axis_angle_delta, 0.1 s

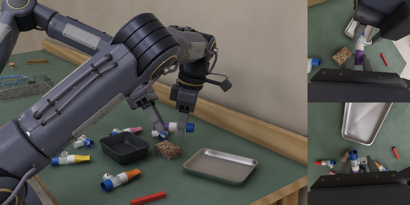R 562 -60 104, -15 15 -98, -70 -72 -1, 49. L 530 -9 101, 17 -54 -82, -68 -67 30, 22. Camera 7 -813 509, 50 80 -33, 84 -55 -5

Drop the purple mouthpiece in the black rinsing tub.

right position: 0.2 -0.3 0.0; rotation: -0.70 -0.24 -0.67 0.6; gripper: 3.9
left position: -0.3 0.4 -0.1; rotation: 0.71 -0.70 0.00 10.3; gripper: 0.0
